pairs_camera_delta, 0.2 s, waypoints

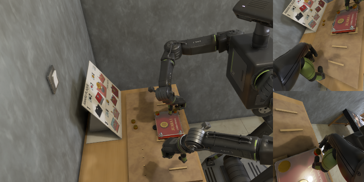R 215 115 1395, 12 81 58, 69 -48 53, 17, tips 18 25 106, 17 70 108, 6 44 74, -10 41 65, -22 40 58. L 160 274 1052, 11 79 61, 72 35 -59, 21, tips 17 -21 107, 17 -72 108, 6 -44 74, -10 -40 67, -22 -39 60. Base. Camera 992, -11 -80 -59

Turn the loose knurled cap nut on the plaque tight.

R: position x=+1 y=+0 z=+1 rotation rx=-5.8 ry=-43.4 rz=-31.1 grip=+1 index index_x=+0 index_y=+0 index_z=-1 middle middle_x=+0 middle_y=+0 middle_z=+0 ring ring_x=+0 ring_y=+0 ring_z=+0 little little_x=+1 little_y=-1 little_z=+2 | L: position x=+0 y=-1 z=+0 grip=-1 thumb thumb_x=+1 thumb_y=+0 thumb_z=+0 middle middle_x=+0 middle_y=+0 middle_z=+0 ring ring_x=+0 ring_y=+0 ring_z=+0 little little_x=+0 little_y=+0 little_z=+0 | base forward=+0 left=+0 turn_left=+0.0
